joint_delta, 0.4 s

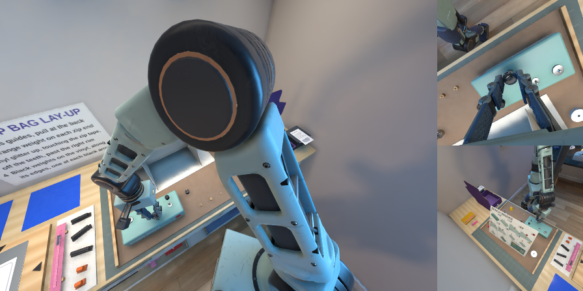R joints -62 31 24 111 -15 42 62, 83 445 938, -4 -2 -100, -55 84 1, 29. Torso joints 392. Base. Camera -6 157 1526, 63 19 -75, 29 -96 0

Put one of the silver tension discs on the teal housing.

R495512493503492485506490 B500500500
